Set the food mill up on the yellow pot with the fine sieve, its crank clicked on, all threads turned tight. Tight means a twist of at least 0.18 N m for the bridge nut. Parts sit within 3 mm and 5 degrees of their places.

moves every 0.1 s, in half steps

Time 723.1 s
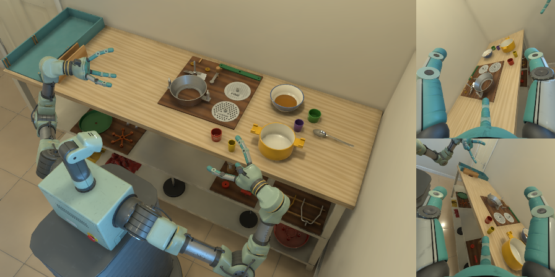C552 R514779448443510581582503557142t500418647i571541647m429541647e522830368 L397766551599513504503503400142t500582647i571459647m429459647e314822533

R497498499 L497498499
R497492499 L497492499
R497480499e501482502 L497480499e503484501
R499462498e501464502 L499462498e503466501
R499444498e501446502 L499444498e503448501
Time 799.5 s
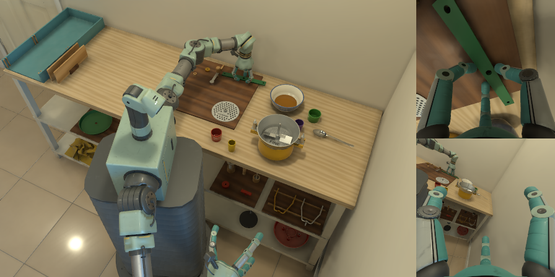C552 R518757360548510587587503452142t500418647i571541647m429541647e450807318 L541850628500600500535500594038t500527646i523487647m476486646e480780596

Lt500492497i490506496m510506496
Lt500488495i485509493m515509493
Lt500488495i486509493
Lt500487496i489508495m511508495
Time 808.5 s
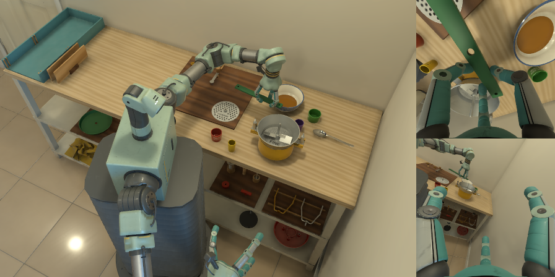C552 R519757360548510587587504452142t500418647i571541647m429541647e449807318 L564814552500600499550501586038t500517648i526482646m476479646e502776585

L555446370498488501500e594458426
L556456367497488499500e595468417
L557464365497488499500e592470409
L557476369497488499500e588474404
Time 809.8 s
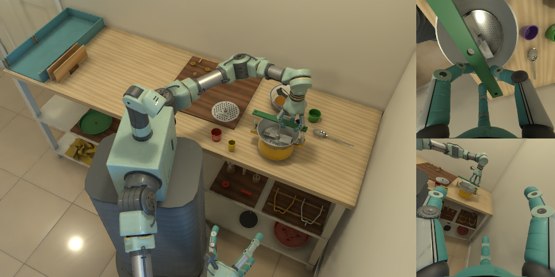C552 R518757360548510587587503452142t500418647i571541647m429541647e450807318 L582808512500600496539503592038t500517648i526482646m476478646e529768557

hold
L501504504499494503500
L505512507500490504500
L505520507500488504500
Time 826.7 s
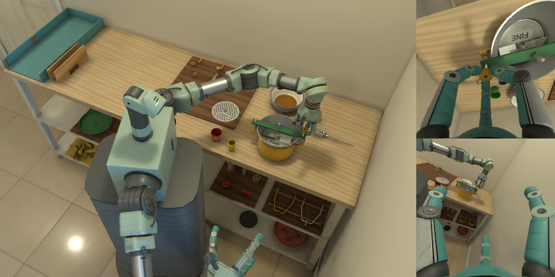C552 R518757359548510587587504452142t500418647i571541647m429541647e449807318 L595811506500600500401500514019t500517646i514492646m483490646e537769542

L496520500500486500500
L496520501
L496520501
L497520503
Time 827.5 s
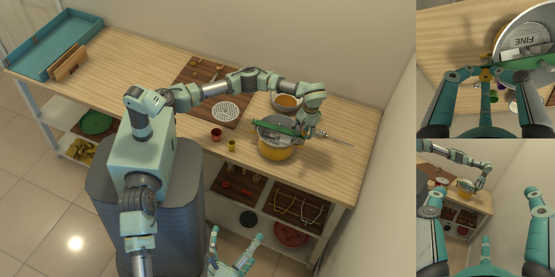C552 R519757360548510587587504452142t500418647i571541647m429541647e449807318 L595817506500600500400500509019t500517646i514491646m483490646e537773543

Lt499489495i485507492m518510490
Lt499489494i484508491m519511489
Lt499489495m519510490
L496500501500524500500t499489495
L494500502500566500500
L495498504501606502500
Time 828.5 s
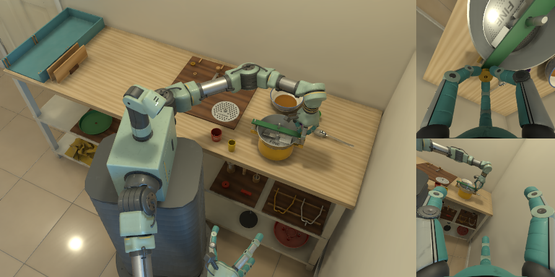C552 R518757359548510587587504452142t500418647i571541647m429541647e449807318 L595817506500600501440499580019t500517646i514491646m482490646e536769544

L496498506498648501500
L498498505500648500500t499489494i485508492
L498498505500648500500t499489494
L498498505500646500500t499489494i486508492
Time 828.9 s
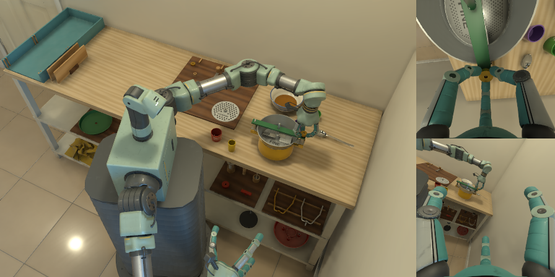C552 R519757359548510587587504452142t500418647i571541647m429541647e449807318 L595817507500600500515500599019t500517646i514491646m482490646e535766545

L500498504500646500500t499488495m520509489
L500498504500646500500t499488495
L501498504500648500500t499488495
L501498504500648500500t499488495e503492490
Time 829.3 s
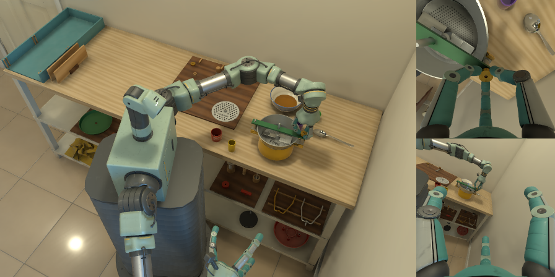C552 R518757359548510587587504452142t500418647i571541647m429541647e449807318 L595817507500600500581500559019t500517646i514492646m483490646e535762545

L501498504500648500500t499490495i488507494m518508491
L501498502500648500500t499493497i491505496m514506493
L501498502500648500500t499492497
L502498499500648500500t499491496i489506494m517508491
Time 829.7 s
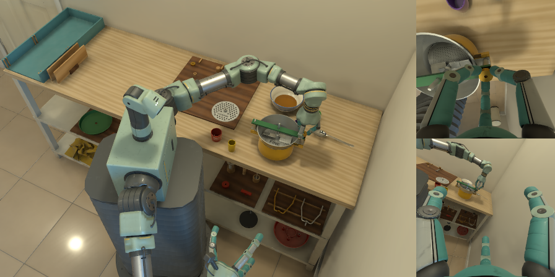C552 R518757359548510587587504452142t500418647i571541647m429541647e449807318 L596817507500600500599500483020t500517646i515492646m483490646e535760544

L502498499500648500500t499492496i490505495m516507492
L500498500500648500500t499492496
L500498500500648500500t499492497i489505495m516508492
L499498498498646501500t499493497i490505495m515508492
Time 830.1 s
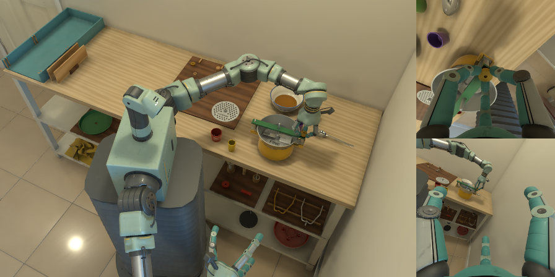C552 R518757359548510587587504452142t500418647i571541647m429541647e449807318 L596817507500600500557500418020t500517646i515492646m483489646e535758543

L499498498498646501500t499493497
L497498499498648501500t499491496i488506494m517509491
L497498497499648498500t499492497i490505495m515508492
L495498498500648500500t499491496i488506494m517509491
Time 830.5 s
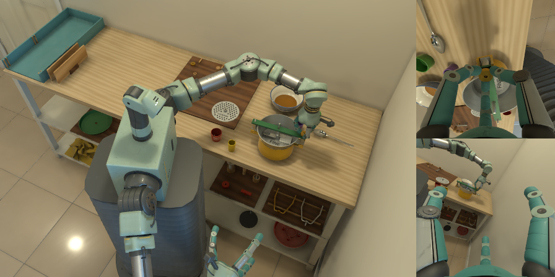C552 R518757359548510587587504452142t500418647i571541647m429541647e449807318 L596817506500600500481500402020t500517646i515491646m483490646e535756542

L495498498500648500500t499490495i486507493m518510490
L494498500500648500500t499488495i484508492m520511489
L494498500500648500500t499490495i486507493m518510490
L494498500500624500500t499491496i489506494m516508492
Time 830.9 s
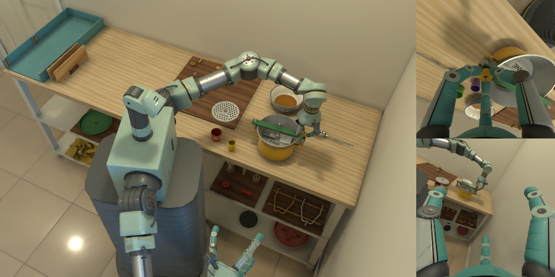C552 R519757359548510587587504452142t500418647i571541647m429541647e449807318 L596817506500600500417500445019t500517646i514491646m483490646e535754542

L494498500500582500500t499493497i490505495m514507493
Lt499493497m515507493
Lt499493497m516508492
Lt499493497
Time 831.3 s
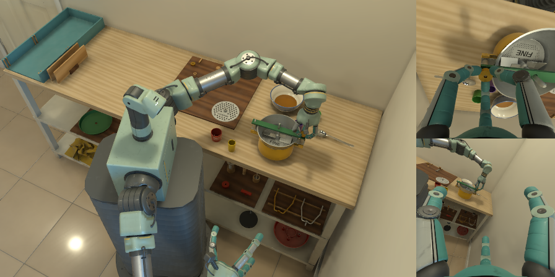C552 R518757359548510587587504452142t500418647i571541647m429541647e449807318 L596817506500600500403500477020t500517646i515491646m483490646e535753542

Lt499492496
Lt499493497i491505496m513507494
Lt500498499i497502499m505502498
Lt500501500i501500500m499500500
Lt500502500i502499500m498499500
Lt500504500i503498500m498499500
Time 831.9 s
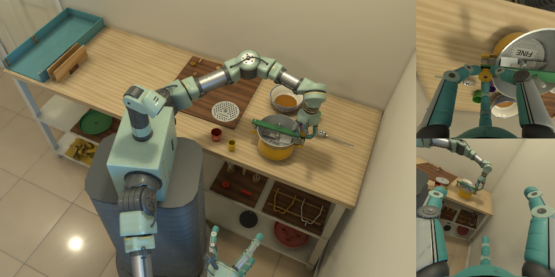C552 R518757359548510587587504452142t500418647i571541647m429541647e449807318 L595817506500600500403500478023t500518646i516491647m481488646e535753542

Lt500505500i504498500m497498500
Lt500507500i506497500m495497500
Lm495498500
Lm498499500
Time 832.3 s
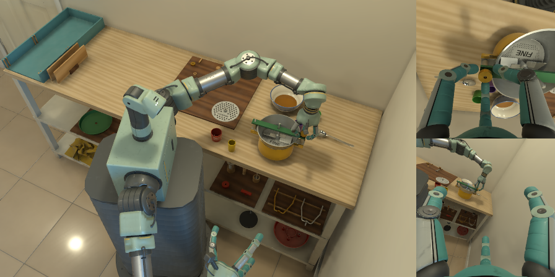C552 R518757359548510587587504452142t500418647i571541647m429541647e449807318 L595817506500600500403500478035t500525646i521488647m476486646e535753542

Li502499500m501501500
L499498503500492500500
L500498504500456500500
L500498504500414500500
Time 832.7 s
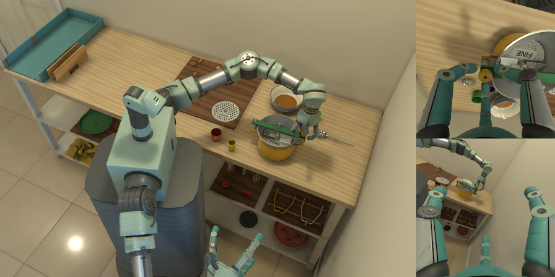C552 R518757359548510587587504452142t500418647i571541647m429541647e449807318 L596817506500600500404500473036t500526646i523487647m477486646e535753542

L498498505500380500500
L497498503500362500500
L497498503500356500500e506520498
L496498501499354498500
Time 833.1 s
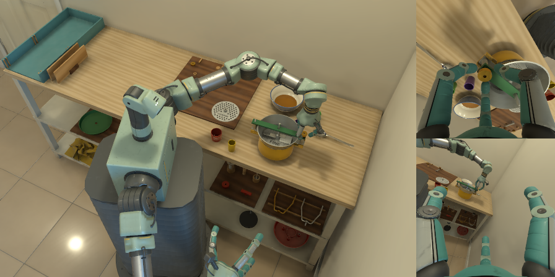C552 R518757359548510587587504452142t500418647i571541647m429541647e449807318 L596817506499600500442500418036t500526646i523487647m477487646e535754542

L497498503499354498500
L497498503499354498500
L497498503500354500500
L496498501500354500500
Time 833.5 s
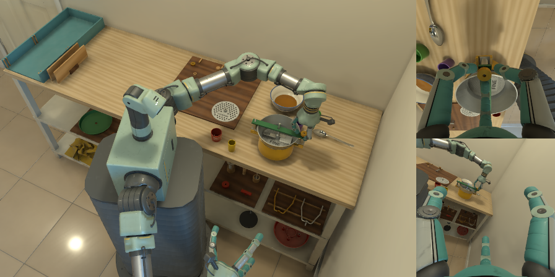C552 R518757359548510587587503452142t500418647i571541647m429541647e449807318 L595817506500600500517500401036t500526646i523487647m477487646e535757543

L498496501500354500500
L498498501500356500500
L497498503500356500500
L497498503500354500500
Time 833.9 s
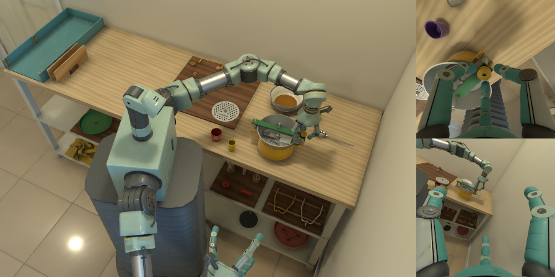C552 R518757359548510587587504452142t500418647i571541647m429541647e449807318 L596817506500600500582500442036t500526646i523487647m477487646e535759543

L497498503499354498500
L496498501499354498500
L498498501500354500500
L498498501500354500500
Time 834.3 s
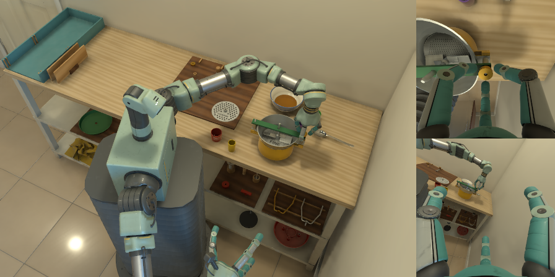C552 R518757359548510587587504452142t500418647i571541647m429541647e449807318 L595817506500600500599500517036t500526646i523487647m477487646e535761544

L499498503500354500500e507524491
L498498501500354500500
L497498503500354500500
L497498503500354500500
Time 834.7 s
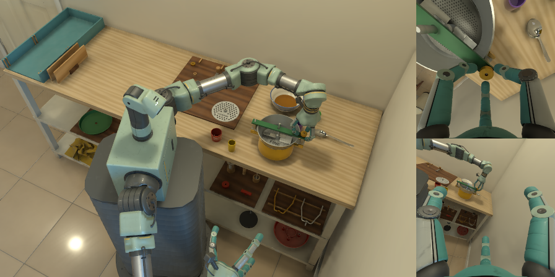C552 R518757359548510587587504452142t500418647i571541647m429541647e449807318 L596817506500600500557500582036t500526646i523487647m477487646e536764544

L497498503500356500500
L496498501500356500500
L496498501500354500500
L498498501500354500500
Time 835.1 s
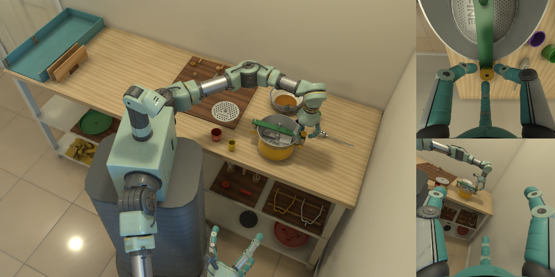C552 R518757359548510587587504452142t500418647i571541647m429541647e449807318 L595817506500600500483500599036t500526646i523487647m477487646e536767544

L499498503500354500500
L499498503500354500500
L497498503500354500500
L497498503500362500500
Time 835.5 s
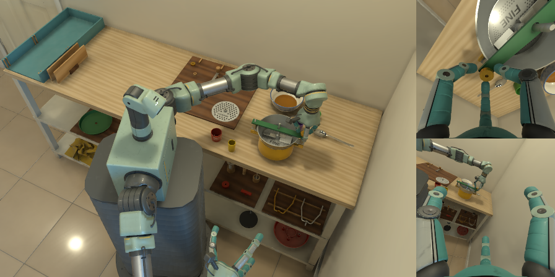C552 R518757359548510587587504452142t500418647i571541647m429541647e449807318 L596817506500600500418499557036t500526646i523487647m477487646e537770543

L496498501500398500500
hold
hold
hold
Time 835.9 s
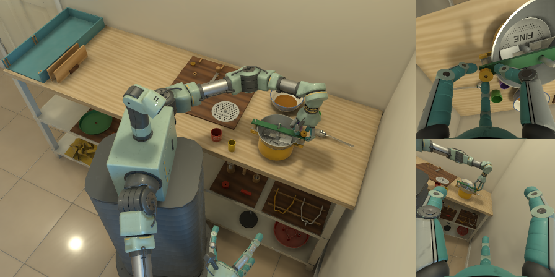C552 R518757359548510587587504452142t500418647i571541647m429541647e449807318 L596817506499600500401499517036t500526646i523487647m477487646e537772542

hold
hold
L498498507
L499498509
hold
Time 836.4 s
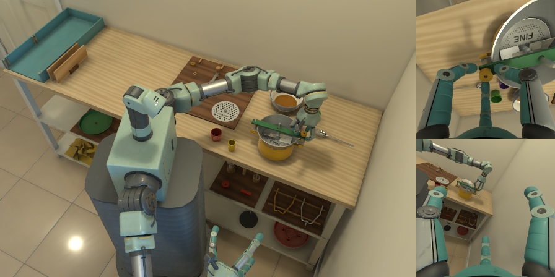C552 R518757359548510587587504452142t500418647i571541647m429541647e449807318 L596817506499600500401499516036t500526646i523487647m477487646e537772542

hold
hold
L499498503
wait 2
Lt500496500i496503500m504502500
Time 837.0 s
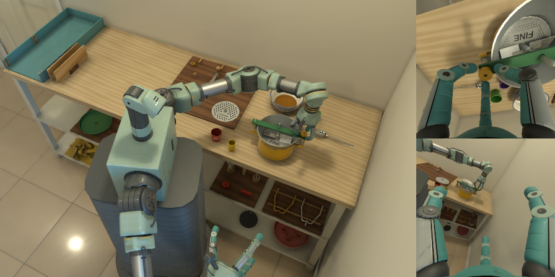C552 R518757359548510587587504452142t500418647i571541647m429541647e449807318 L596817507499600500401499516036t500526646i523487647m477487646e537772542

hold
Li495502500m504502500
Lt500496501i495502500m504502501
Li495502500m504502501
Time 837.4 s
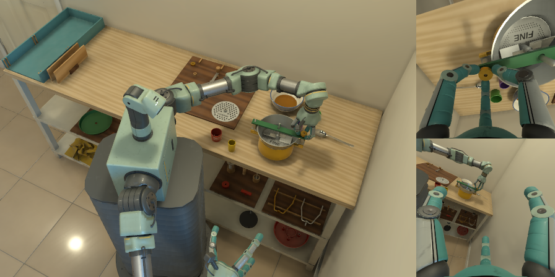C552 R518757359548510587587504452142t500418647i571541647m429541647e449807318 L596817507499600500401499516025t500521647i517490647m482489647e537772542

Lt500496500i495503500m504503500
Lt500499500i500501500m505504500
Lt500496498i495503497m505504497
Lt500491496i489507494m511507494
Lt500489495i487507493m512507492
L496496501500522500500t500490496m512507494
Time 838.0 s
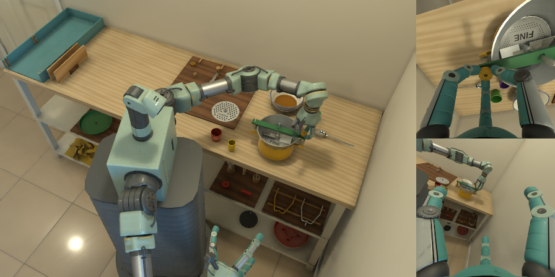C552 R519757359548510587587504452142t500418647i571541647m429541647e449807318 L596817507499600500401499516021t500519646i516491646m484491647e537772542

L496496501500564500500i488507494e500498496
L497496503499606498500
L497496503499632498500
L497496503500642500500
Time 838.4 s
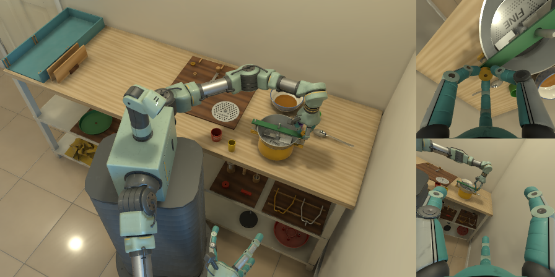C552 R519757359548510587587504452142t500418647i571541647m429541647e449807318 L596817507500600500423500564021t500518646i515490646m484491647e536771543

L497496503500644500500
L497498503500644500500i489509494m513506493
L497496503500646500500
L497498503500646500500
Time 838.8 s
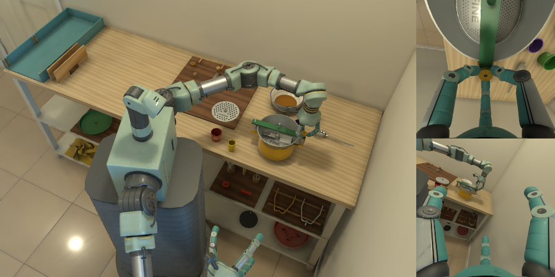C552 R519757359548510587587504452142t500418647i571541647m429541647e449807318 L596817507500600501491499600020t500518646i515490646m484491647e536767544

L497496503500646500500
L496496501500646500500
L496496501500646500500
L498498501500646500500
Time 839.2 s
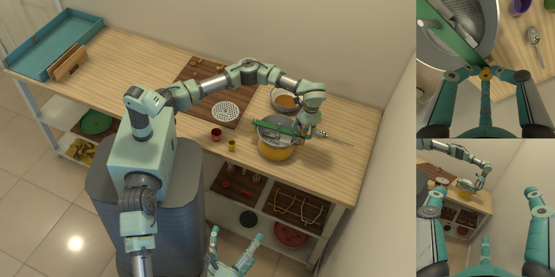C552 R519757359548510587587504452142t500418647i571541647m429541647e449807318 L596817507500600500564499577020t500518646i515490646m484491647e536764544

L499498503500646500500
L499496503500646500500t500490495i488510493m514506493
L499496503500646500500m515506493
L496496501500646500500t500489495i488511492
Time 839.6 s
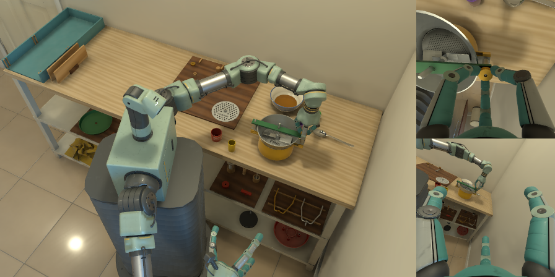C552 R518757359548510587587504452142t500418647i571541647m429541647e449807318 L596817507500600500600500509020t500518646i515490646m485490646e535761544

L496496501498646501500i487511492m515507492
L496498501498646501500m515508492
L497496503500646500500t500488495i485511492m515508492
L499496503500646500500t500488494i484511490m516509491
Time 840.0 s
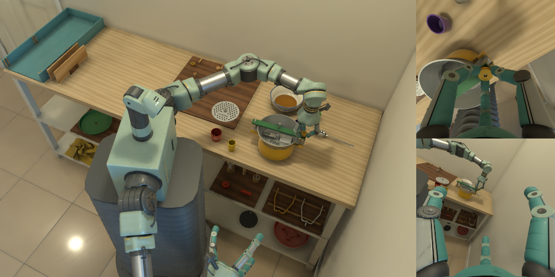C552 R519757359548510587587504452142t500418647i571541647m429541647e449807318 L596817507500600500577500436020t500518646i516491646m485490646e535758544

L498498501500646500500
L498498501500644500500
L498496501500646500500i485512491
L497496503500646500500
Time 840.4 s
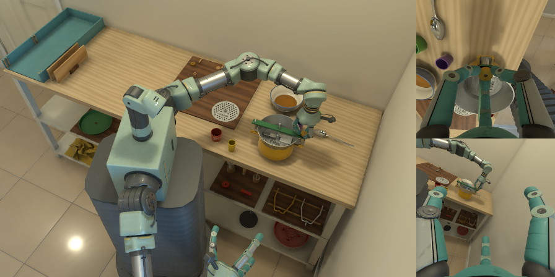C552 R518757359548510587587504452142t500418647i571541647m429541647e449807318 L596817507500600500509500400020t500518646i515491646m485490646e535756543

L497496503500646500500e503498492
L497498503498646501500
L496498501498646501500
L496498501498646501500
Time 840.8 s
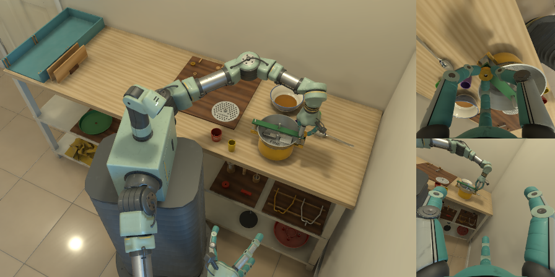C552 R519757359548510587587504452142t500418647i571541647m429541647e449807318 L596818507500600500436500423020t500518646i515491646m485491646e535755543

L496496501500646500500
L496496501500622500500
L496496501500580500500
hold
